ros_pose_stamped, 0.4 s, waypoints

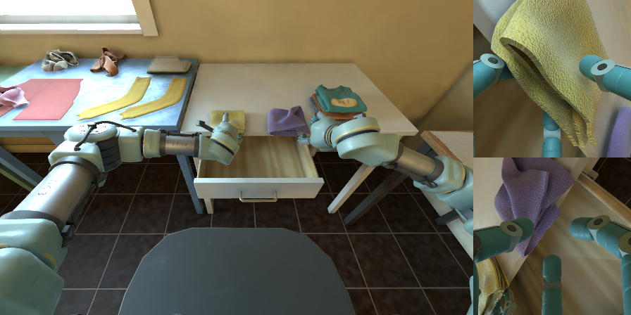R 570 -244 884, 79 0 -61, -61 0 -79, 36, tips 0 -26 146, 22 13 147, -22 13 147. L 662 37 815, 88 -1 -47, 47 0 88, 53, tips 0 35 147, 30 -19 146, -29 -17 146. Base. Head 0 49. Camera 103 -1 1294, 66 0 -75, 0 -100 0
right_pose: {position: {x: 0.5695, y: -0.2440, z: 0.8843}, orientation: {x: -0.636, y: 0.634, z: -0.311, w: 0.312}}
right_gripper: {position: 0.0356}
right_thumb: {thumb_x: 0.0000, thumb_y: -0.0261, thumb_z: 0.1463}
right_index: {index_x: 0.0221, index_y: 0.0131, index_z: 0.1467}
right_middle: {middle_x: -0.0221, middle_y: 0.0129, middle_z: 0.1466}
left_pose: {position: {x: 0.6621, y: 0.0375, z: 0.8155}, orientation: {x: 0.609, y: 0.605, z: 0.360, w: 0.366}}
left_gripper: {position: 0.0531}
left_thumb: {thumb_x: 0.0000, thumb_y: 0.0346, thumb_z: 0.1465}
left_index: {index_x: 0.0298, index_y: -0.0187, index_z: 0.1462}
left_middle: {middle_x: -0.0294, middle_y: -0.0169, middle_z: 0.1461}
base: {forward: 0.0000, left: 0.0000, turn_left: 0.000}
head: {pan: 0.001, tilt: 0.850}

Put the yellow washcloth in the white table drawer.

right_pose: {position: {x: 0.5697, y: -0.2439, z: 0.8842}, orientation: {x: -0.636, y: 0.634, z: -0.310, w: 0.312}}
right_gripper: {position: 0.0357}
right_index: {index_x: 0.0222, index_y: 0.0133, index_z: 0.1467}
right_middle: {middle_x: -0.0221, middle_y: 0.0130, middle_z: 0.1466}
left_pose: {position: {x: 0.6632, y: 0.0379, z: 0.8167}, orientation: {x: 0.609, y: 0.604, z: 0.360, w: 0.367}}
left_gripper: {position: 0.0121}
left_thumb: {thumb_x: 0.0000, thumb_y: 0.0186, thumb_z: 0.1425}
left_index: {index_x: 0.0118, index_y: -0.0067, index_z: 0.1403}
left_middle: {middle_x: -0.0109, middle_y: -0.0063, middle_z: 0.1401}
base: {forward: 0.0001, left: 0.0000, turn_left: 0.001}
head: {pan: -0.001, tilt: 0.850}
